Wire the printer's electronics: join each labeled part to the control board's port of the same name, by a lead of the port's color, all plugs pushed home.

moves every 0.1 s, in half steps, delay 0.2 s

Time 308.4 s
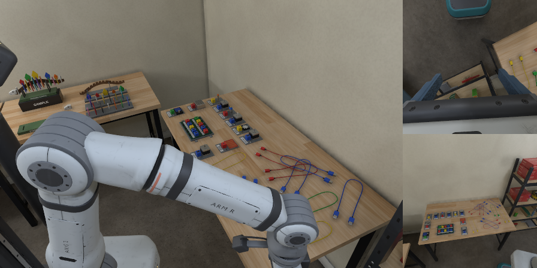C536 R528654317500600499501501600110e445556322

hold
B500500503
B500500509
B501500520
B501500533
R500500503 B501500546
B501501558
B502501570
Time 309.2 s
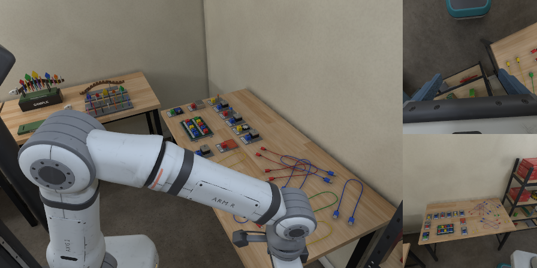C536 R529654323500600499496501600110e445556324

R500500503 B503502581
B503502590
B504503600
B504504607
R499500503500498500500 B504505613
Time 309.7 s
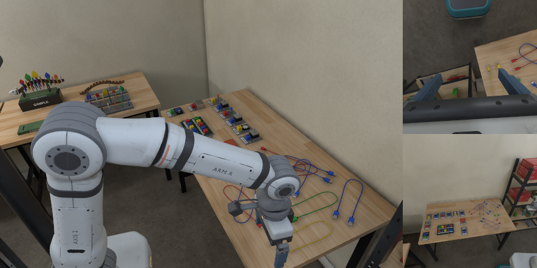C536 R527654348500600500476501597110e445556332

B504506615
B504508614
B503508616
B502510614
B503514607
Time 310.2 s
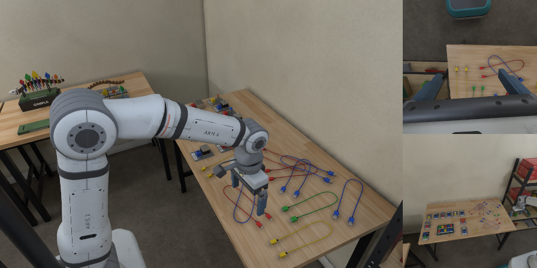C536 R516654384500600500447501585110e444556343

B502514602
B501514600
B503518589
R500502504 B504520582
B503518576
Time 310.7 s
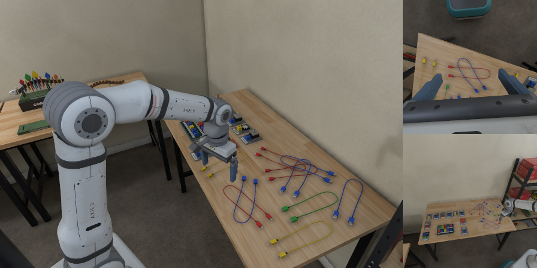C536 R497654412501600500425501566110e439556352

B505521566
B506522551
R501502504 B505521538
B504521526
R502500498500502500500 B503522514
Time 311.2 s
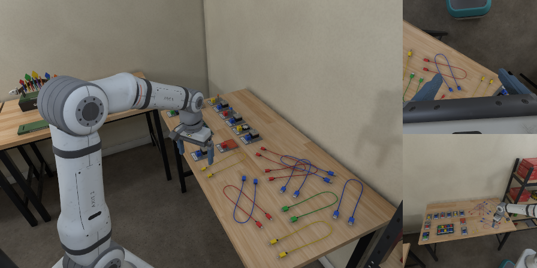C536 R480654427501600500414501551110e434556357

B504523507
B506523506
B510523504
B514523503
B518523502
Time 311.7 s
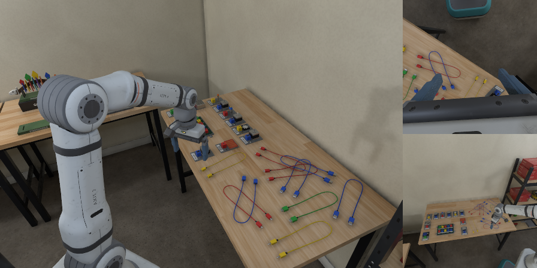C536 R476654432501600500412501547110e434556360

B522522503
B526522507
B530522510
B534522513
B537522517
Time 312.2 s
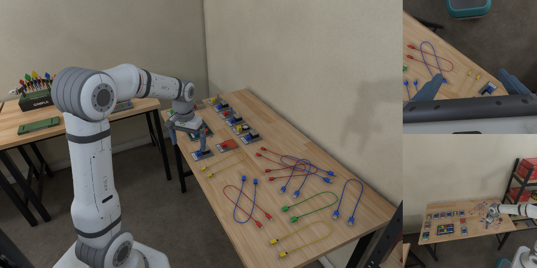C536 R475654446501600500409501542110e437556372

B540522521
B543522525
B546522527
B548523531
B550523534
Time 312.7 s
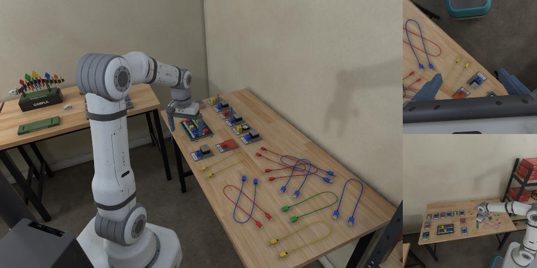C536 R471654470501600500405501532110e441556392

B552523536
B555524539
B556524540
B557524541
B558525542
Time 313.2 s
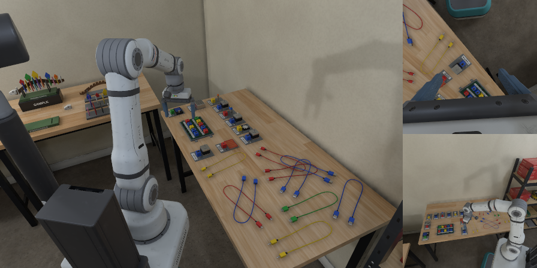C536 R462654501501600500402501519110e442556420

B559525543
B559525544
B558526543
B558527543
B557528543
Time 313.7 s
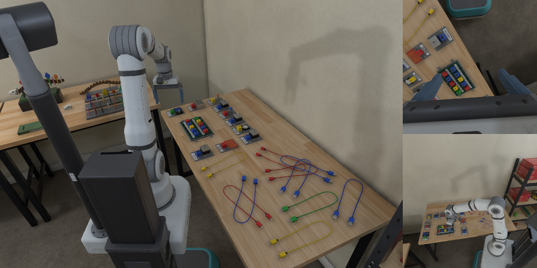C536 R446654535501600500400501503110e440556451

B556528543
B554529542
B553530541
R497500500 B551530539
B549531537
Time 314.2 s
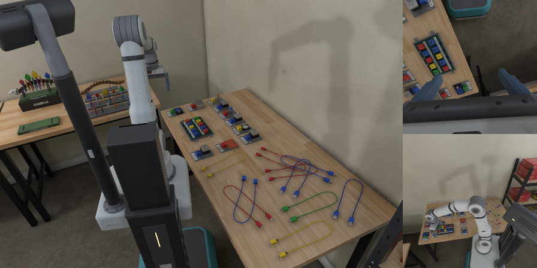C536 R425654564501600500401501487110e433556481

B547532536
R500500500 B544532533
B541532530
B538533527
B534534523
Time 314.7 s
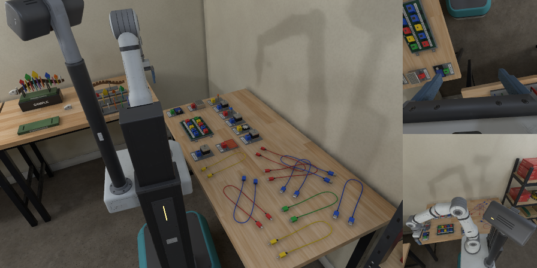C536 R404654587501600500404501473110e423556505

B530534520
B526535516
B522535512
B519536509
B515536504
